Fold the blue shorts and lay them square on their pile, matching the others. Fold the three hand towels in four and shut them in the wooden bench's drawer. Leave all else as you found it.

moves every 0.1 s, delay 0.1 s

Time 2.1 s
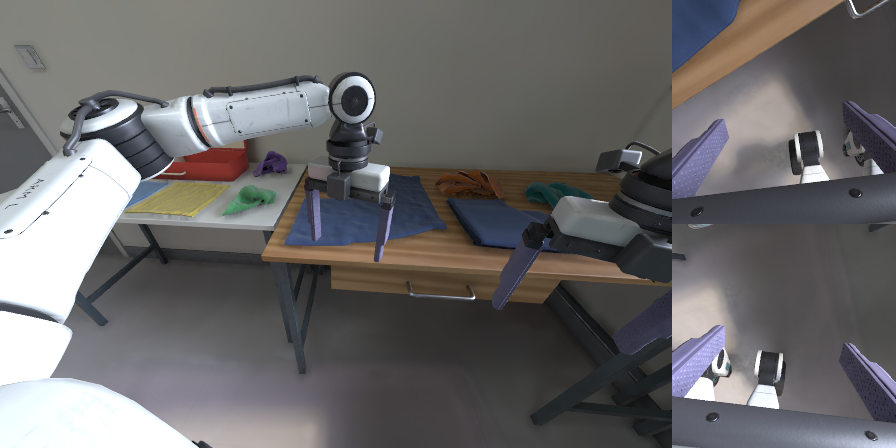C534 R579571293500600500589500454128e618514229 L507573336500600500589500454128e434517322 E527534

hold
E510497
E534490
E568480
E598470
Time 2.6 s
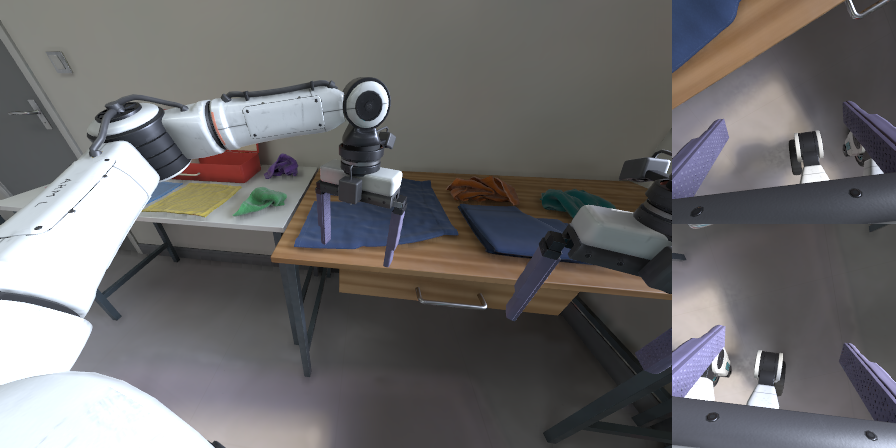C532 R587572283500600500583500444128e617515215 L520574334500600500583500444128e446517329 E534532

E615465
E615465
E596471
E563481
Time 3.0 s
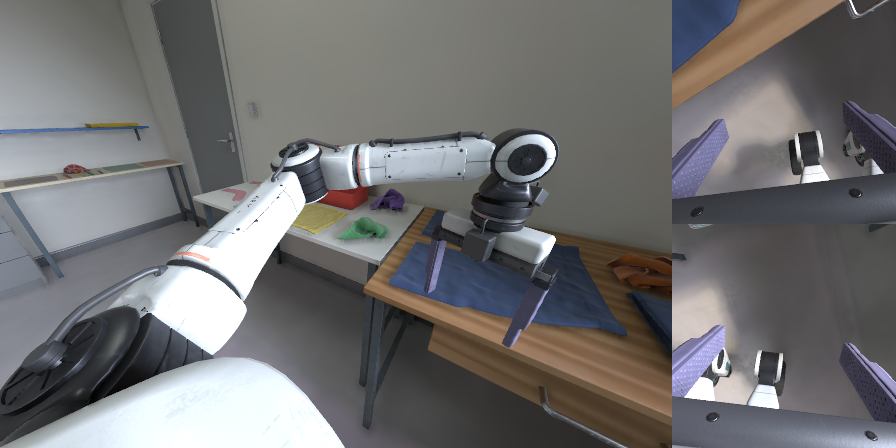C524 R604576237500600500548500412128e600518162 L569578312500600500548500412128e500521342 E562524

hold
hold
hold
hold
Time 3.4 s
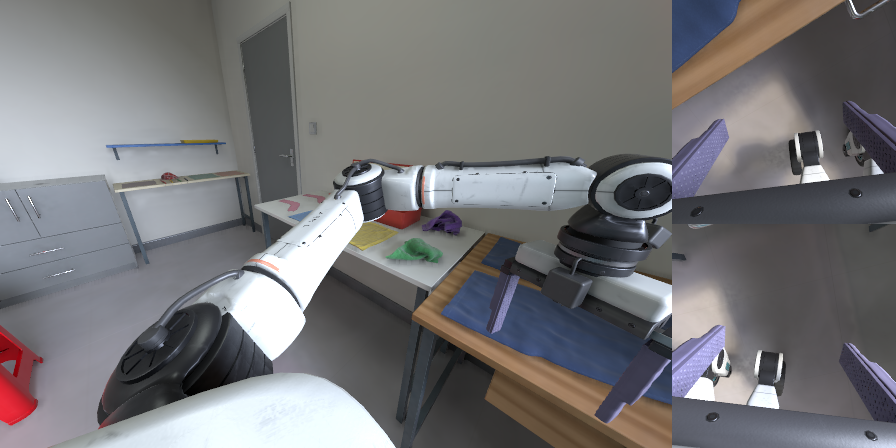C522 R605577225500600500537500407128e592519151 L578579304500600500538500407128e514522341 E568522

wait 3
E489501
E465504
E434507
E402511
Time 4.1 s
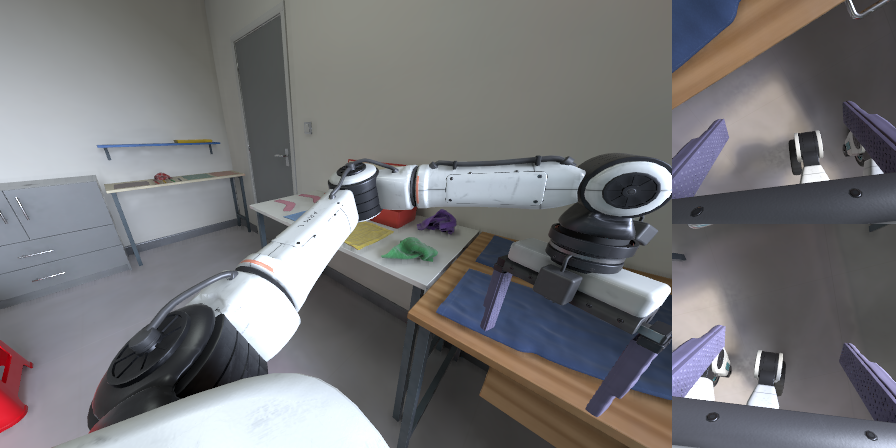C522 R604576233500600500545500411128e598519159 L572578310500600500545500411128e504522342 E563523

E375514
E357516
E349516
E353516
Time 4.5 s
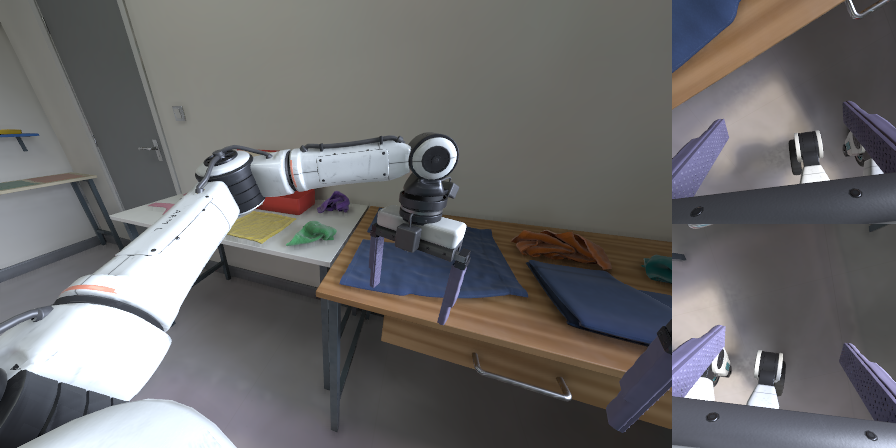C525 R585575284500600500584500446128e617518217 L518577334500600500584500446128e444520327 E533526

E368514
E392512
E424508
hold
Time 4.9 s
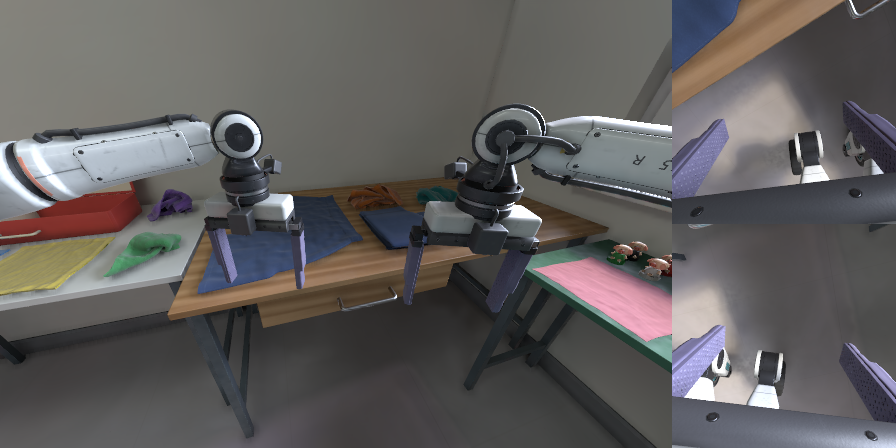C529 R541573320500600500600500498128e604516280 L457575326500600500600500499128e398519281 E501529

hold
hold
hold
hold
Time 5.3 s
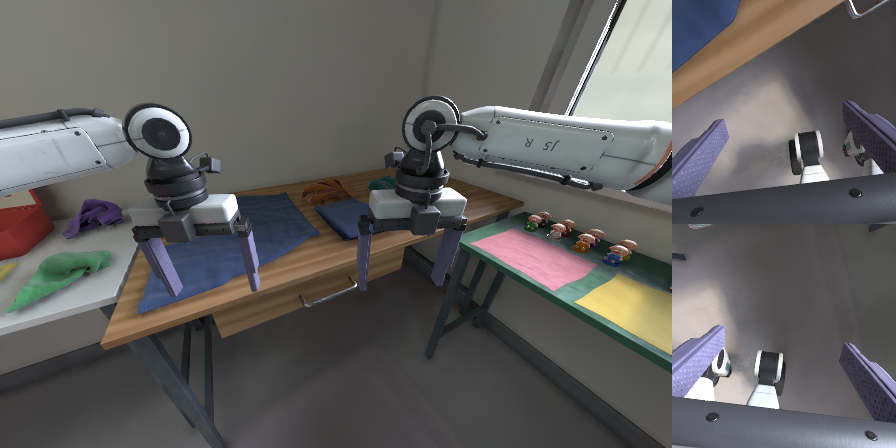C529 R531573323500600500600500509128e598516290 L447575321500600500600500509128e393519270 E495530

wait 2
E495500
E477500
E447499
E413497
E384496
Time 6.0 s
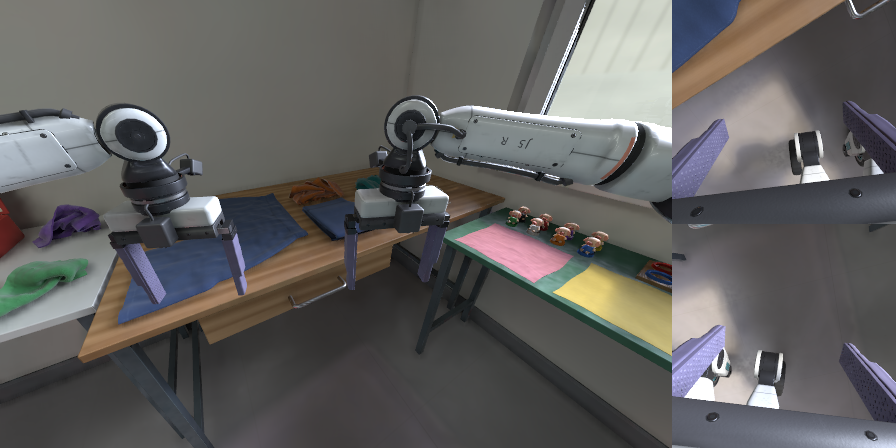C529 R518573326500600500598500521128e588516301 L435575313500600500598500522128e388519256 E488530

E364496
E357496
E363496
E381496
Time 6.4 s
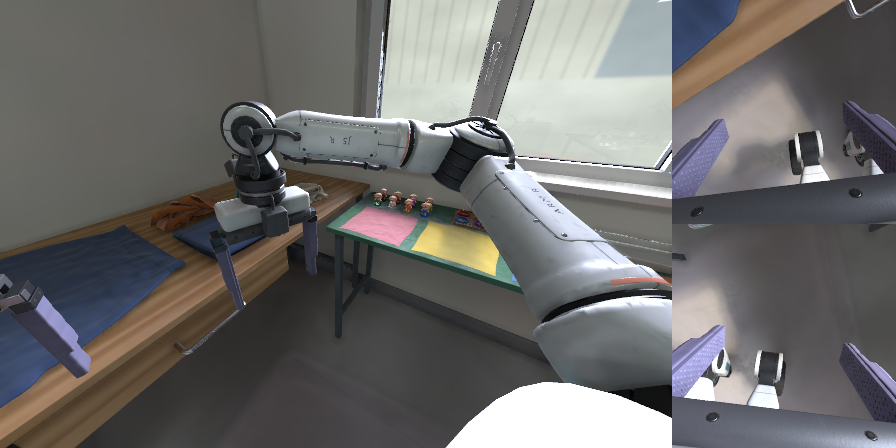C528 R460574318500600500570500571128e533516336 L398575263500600500570500571128e389519189 E455529

E410497
E446498
hold
hold
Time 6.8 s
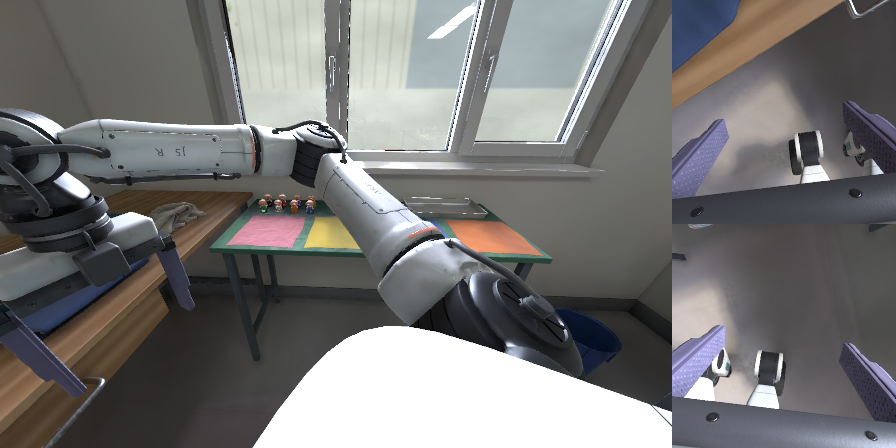C528 R429574296500600500539500592128e490517339 L391576222500600500539500592128e410519150 E433528

hold
hold
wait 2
E502501
E515508
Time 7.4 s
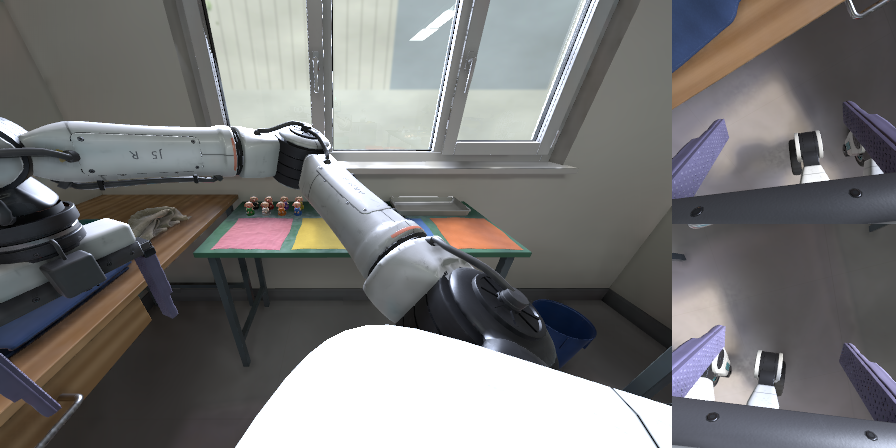C528 R428574295500600500538500593128e488517339 L391576220500600500538500593128e412519148 E432528

E539521
E571537
E602553
E628567
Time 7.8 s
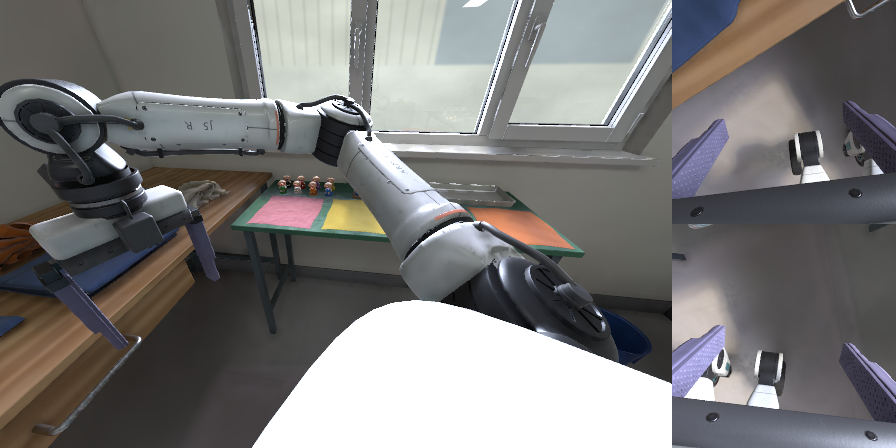C535 R448571313500600500560500580128e517513340 L394573249500600500560500580128e396516174 E447536

E645576
E653580
E651579
E639572
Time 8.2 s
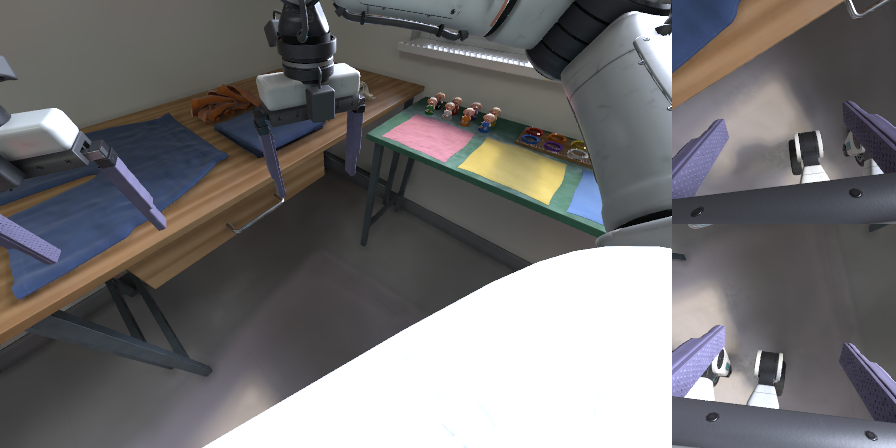C554 R511563333500600500596500528128e583506313 L429565314500600500596500528128e386509253 E483555

E617561
E587546
E553528
hold
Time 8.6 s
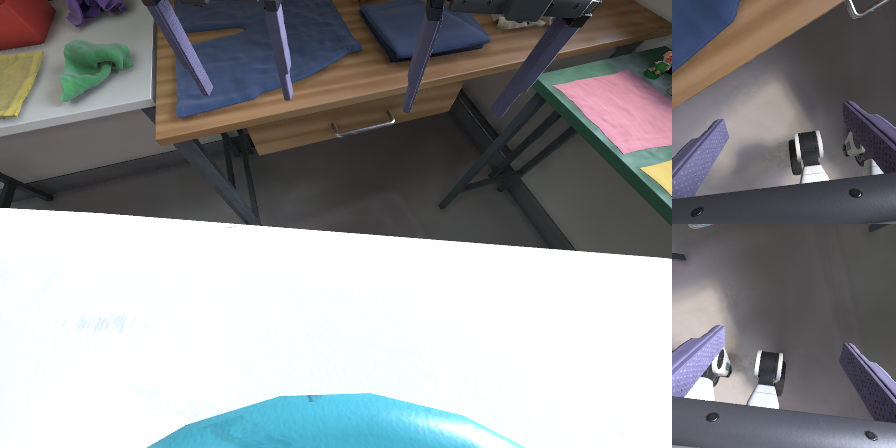C567 R553559324500600500599500485128e610502276 L471561341500600500599500486128e406505304 E508568

hold
hold
hold
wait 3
R500497500 L500497500
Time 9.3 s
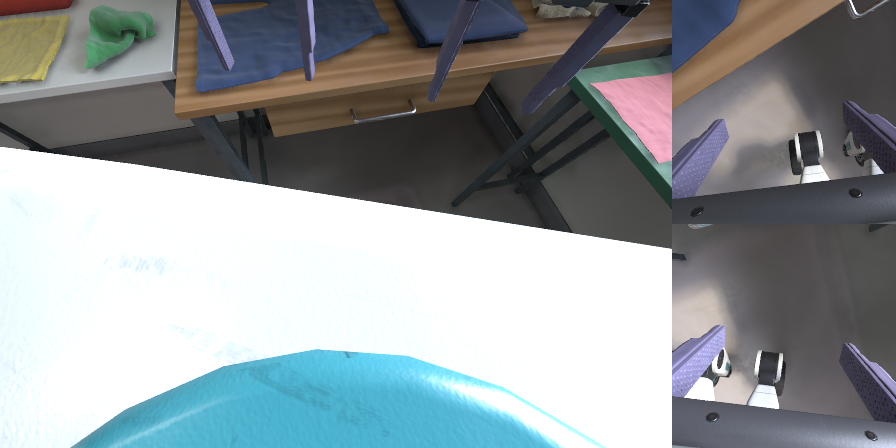C568 R556559323500600500598500482128e611502273 L475561343500600500598500482128e409504308 E510569

R500493500e500493500 L500493500e500493500
R500487500e500486500 L500487500e500486500
R500482500e500481500 L500482500e500481500
R500478500e500479500 L500478500e500479500
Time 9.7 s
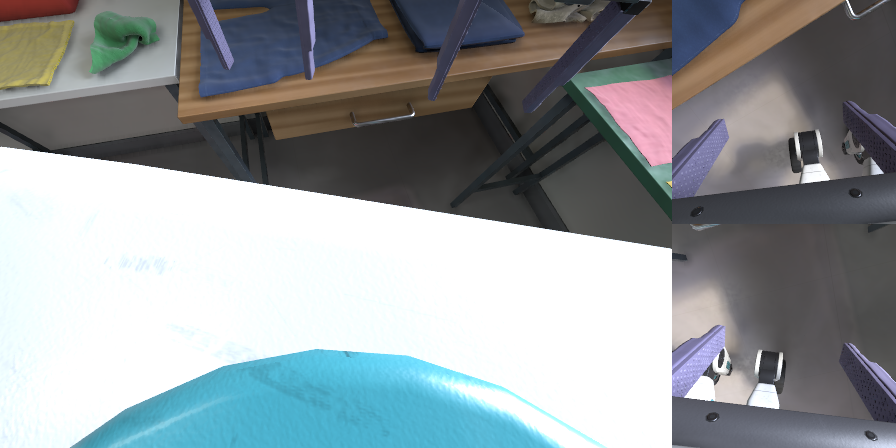C568 R556559323500600500598500482128e611501273 L475560343500600500598500482128e409504308 E510569

R500473500e499477500 L500473500e501477500
R500475500e499478500 L500475500e501478500
R500479500e500480500 L500479500e500480500
R500481500e500480500 L500481500e500480500
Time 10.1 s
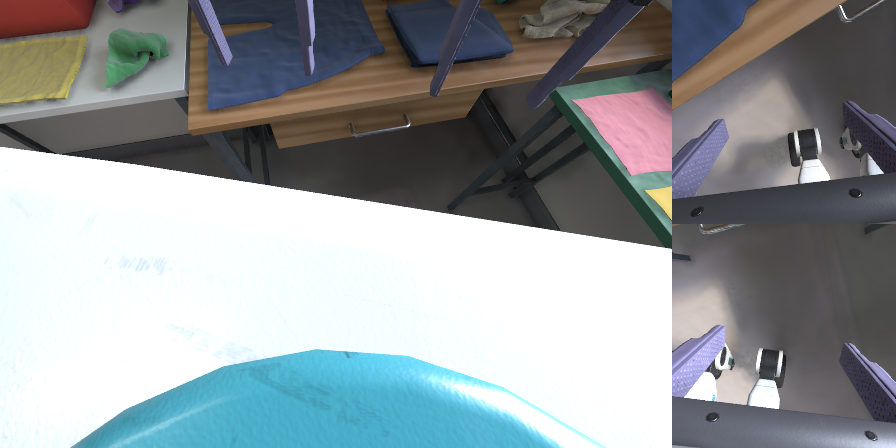C568 R556557323500600500598500482128e611501273 L475559343500600500598500482128e409504308 E510569

R500481500e500480500 L500482500e500480500
R500480500e500480500 L500480500e500480500
R500481500e500480500 L500480500e500480500
R500481500e500480500 L500480500e500480500
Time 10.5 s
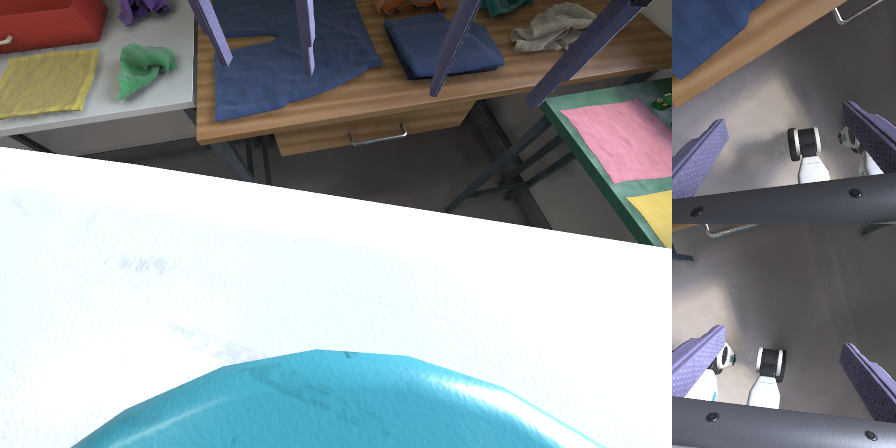C568 R556557323500600500598500482128e611501273 L475559343500600500598500482128e409504308 E510569

R500481500e500481500 L500481500e500481500
R500482500e500482500 L500482500e500482500
R500481500e500482500 L500482500e500482500
R500482500e500482500 L500482500e500481500
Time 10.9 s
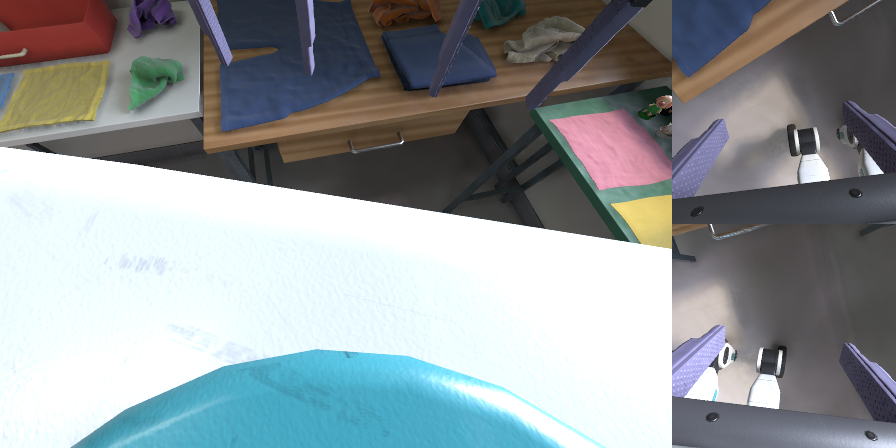C568 R556557323500600500598500482128e611501273 L475559343500600500598500482128e409504308 E510569

R500482500e500481500 L500482500e500481500
R500481500e500481500 L500481500e500481500
R500481500e500481500 L500481500e500481500
R500481500e500481500 L500481500e500481500
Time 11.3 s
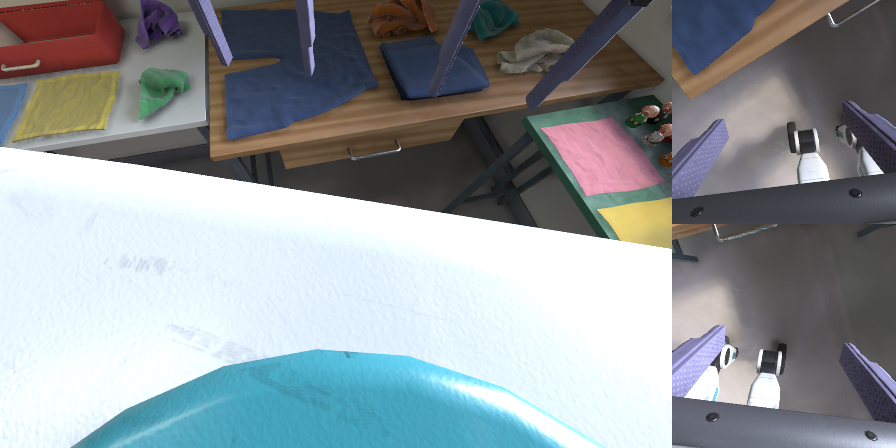C568 R556557323500600500598500482128e611501273 L475559343500600500598500482128e409503308 E510569

R500482500e500481500 L500482500e500482500
R500484500e501482500 L500484500e499483500
R500488499e501484500 L500488500e499484501
R500494500e501491500 L500493500e499490501
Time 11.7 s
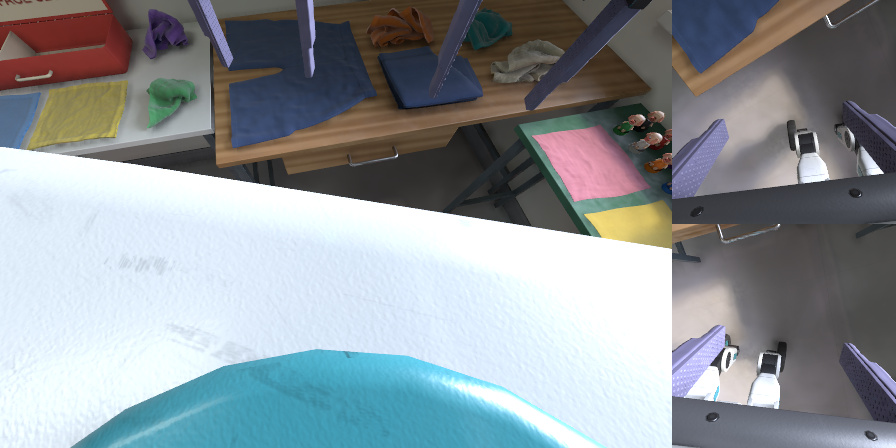C568 R556558323500600500598500482128e611501273 L475560343500600500598500482128e409504308 E510569

hold
hold
R500499500
L500499500
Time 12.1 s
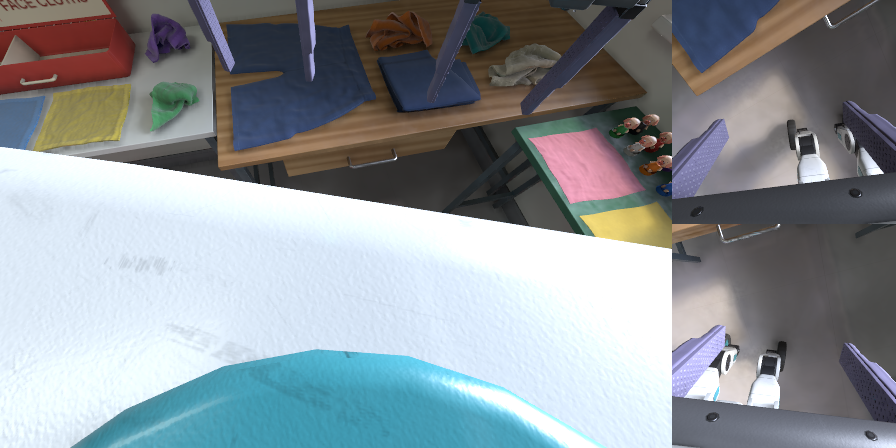C568 R556559323500600500598500482128e611502273 L475561343500600500598500482128e409505308 E510569

hold
R503501497500500500496 L496501498500502500496
R509504491500501500500 L490504494500506500500
R515508484500502500489 L483507488500510500489
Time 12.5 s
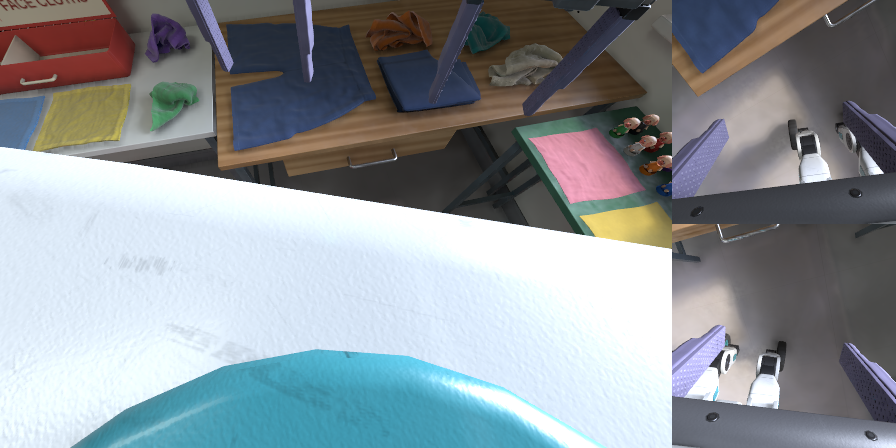C568 R558560321500600500598500481128e613502271 L473562342500600500598500478124e407505307 E510569

R520511479500502500500 L477510484500514500500
R523512475500502500494 L472512482500517500494
R524512474500502500500 L471512482500518500500
R525513474499502500493 L472512481499517500493
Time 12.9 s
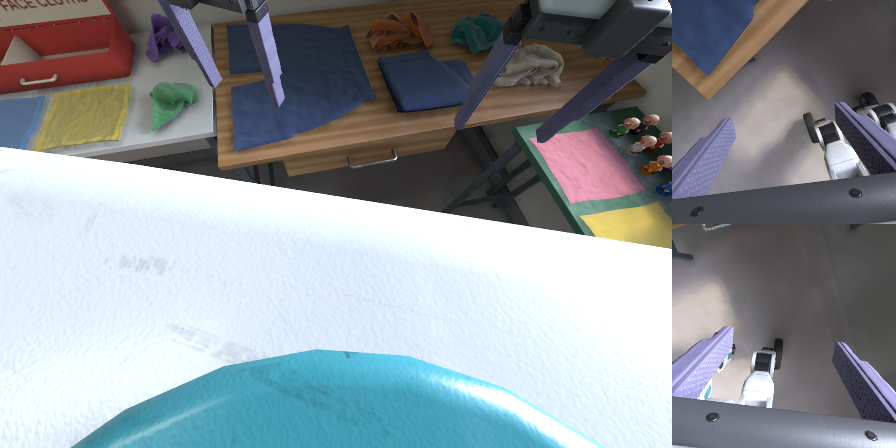C568 R567565311500600501598500478111e623507261 L461567334501600501590500456111e395510301 E510569

R525513475499502500500 L472512481499517501500
R525513475499502500493 L472512482500517501493
R524512474500502499500 L472511482500517500500
R524512474500503499493e515509466 L471512481499517500493
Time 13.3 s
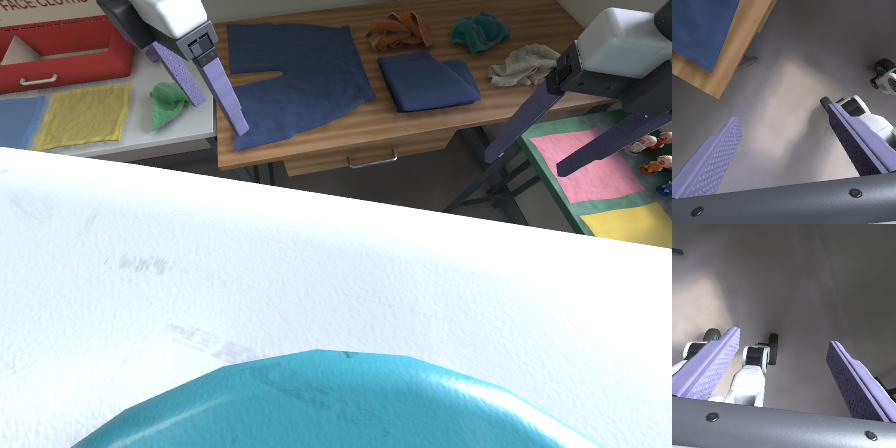C568 R578571299500600501597500475097e632512247 L449572326501600500575500434097e383515291 E510569

R524513475499503500500 L471512481499517501500
R525513475499502500493 L472512481500517501493
R525513475499502500500 L472512482500517500500
R524513474500502500494 L472512482500517500494
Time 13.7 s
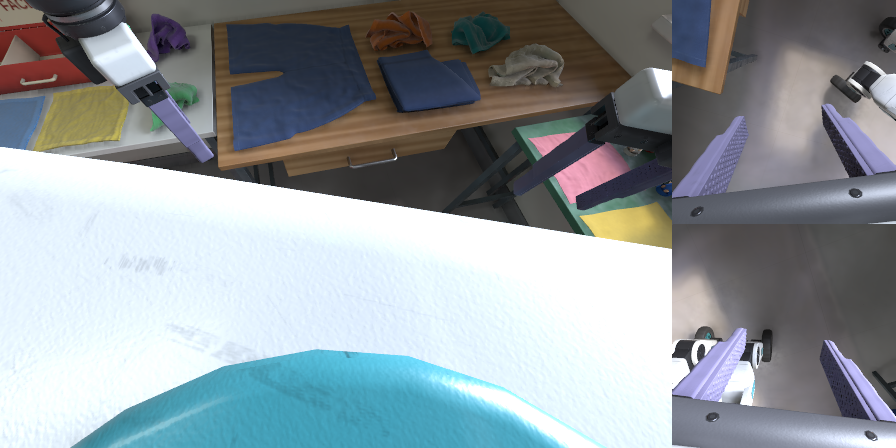C568 R589577288499600500596501472083e637518231 L437577318501600500555500417083e373520278 E510569

R524513474500502499500 L472512481500517501500
R525512474499502499493 L472512481499517501493
R525512475499503500500 L471512482499517501500
R524513475500503500493 L472512482500517500493
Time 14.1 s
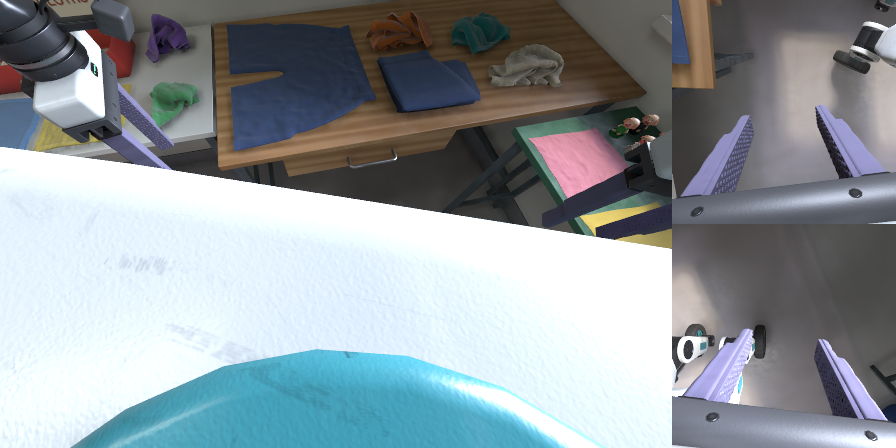C568 R599582277499600500595501468070e638525213 L424583310500600500532500405070e367525262 E510569

R524513475500502499500 L472512481500517500500
R522511478499502499497 L475510483500515501497
R516508483 L481508488500511501500e499509475
R510505490500501500500 L489505493500507500500
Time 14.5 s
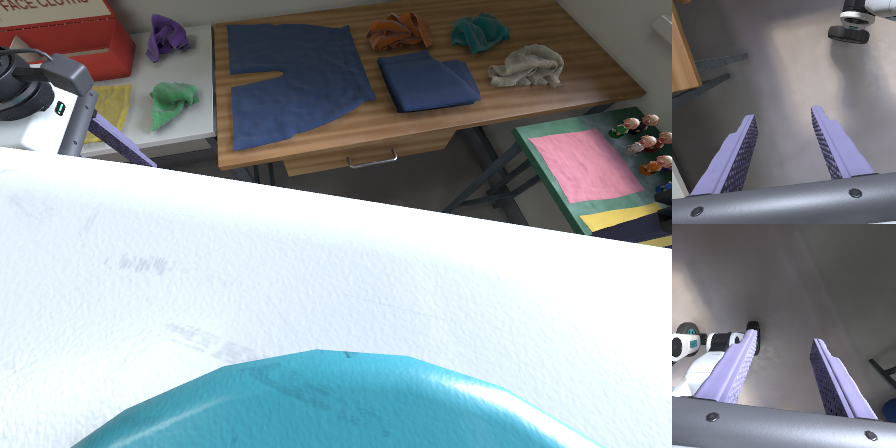C568 R608587268500600500594500466060e635529198 L414587303500600500511500401060e364529247 E510569

hold
L499500500
R500500501
hold
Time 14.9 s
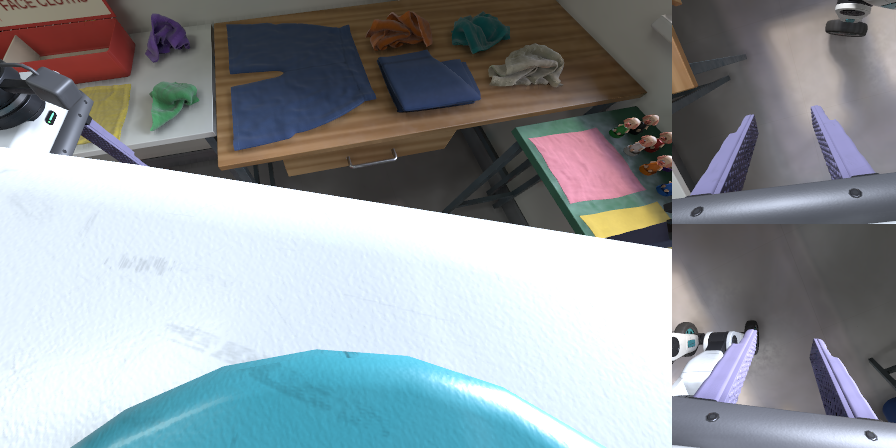C568 R609587267500600500594500465060e634530196 L413588302500600500508500400060e364529245 E510569

E496491
E488467
E476436
E468413
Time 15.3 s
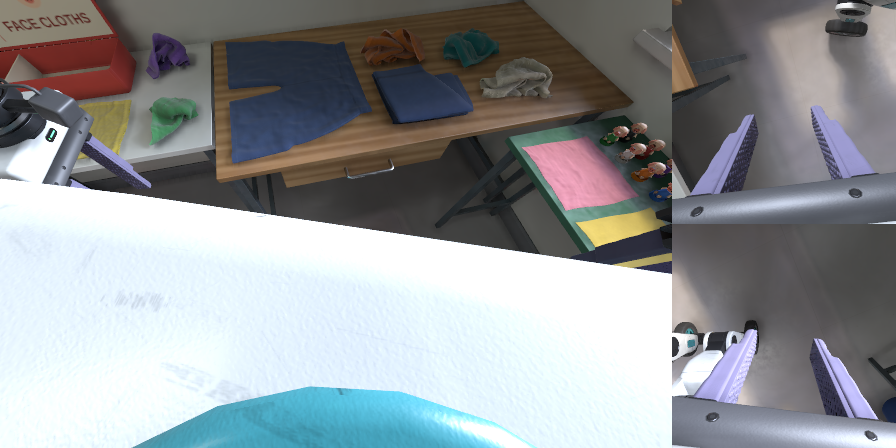C562 R608589269500600500595500469060e636531200 L410589296500600500513500401060e364531237 E508562

E466409
E473427
hold
hold
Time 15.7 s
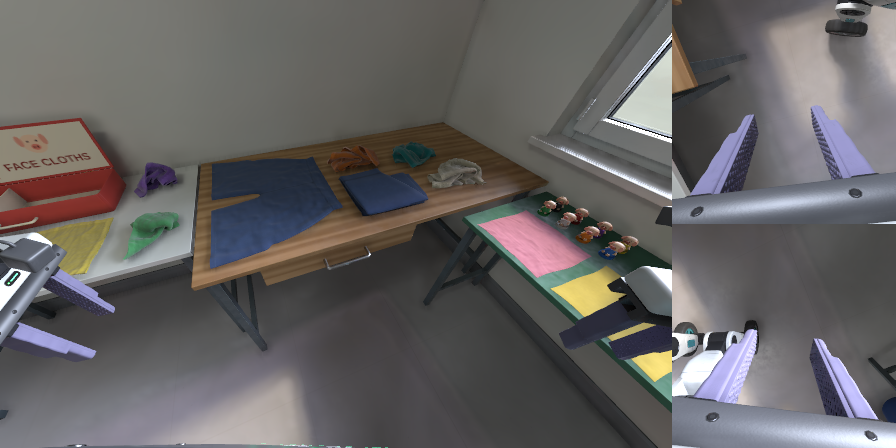C543 R603596276500600500598500481060e639538211 L403596278500600500525500403060e365538214 E501543

hold
hold
hold
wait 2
L504500500500502497500
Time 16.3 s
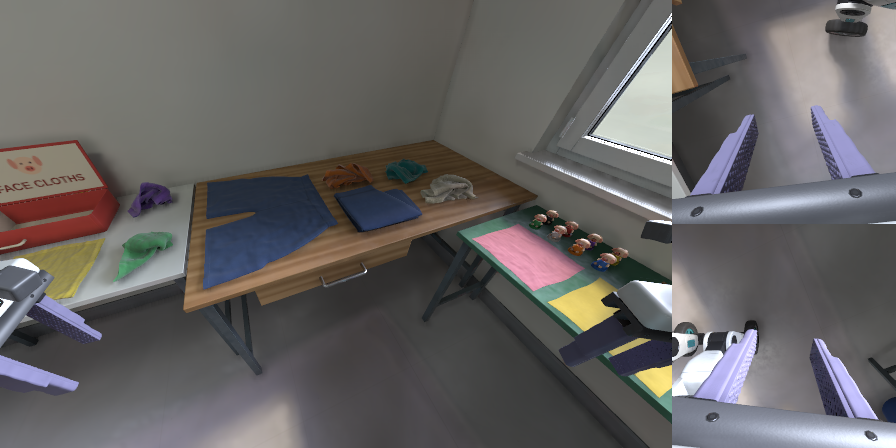C541 R602596277500600500598500482060e639539212 L402597277500600500526500403060e365538212 E500542

L509500500500504493500
L513500500501505489500
L516499501502506486500
L518499501502507485500
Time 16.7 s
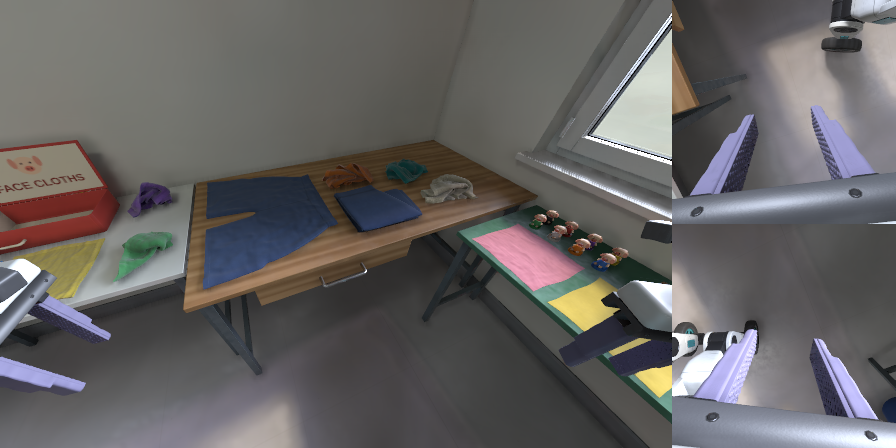C541 R602596277500600500598500482060e639539212 L407596277515599501518498402060e365539209 E500542

L518499500502507486500
L518499499502507486500
L518499500502506485500
L518498500502506485500
